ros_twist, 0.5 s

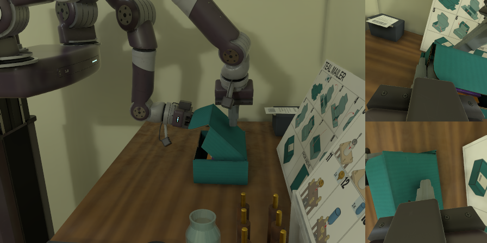R 556 24 929, -1 41 -91, 100 3 0, 0. L 499 97 898, 98 6 -20, 7 -99 8, 6. Base. Camera 565 -874 1225, -16 94 -31, 99 15 -4

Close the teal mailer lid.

right_twist: {linear: {x: -0.008, y: 0.000, z: -0.008}, angular: {x: 0.00, y: 0.00, z: 0.00}}
right_gripper: {position: 0.000}
left_twist: {linear: {x: 0.001, y: 0.000, z: 0.001}, angular: {x: 0.00, y: 0.00, z: 0.00}}
left_gripper: {position: 0.021}
cmd_vel: {linear: {x: 0.000, y: 0.000}, angular: {z: 0.000}}
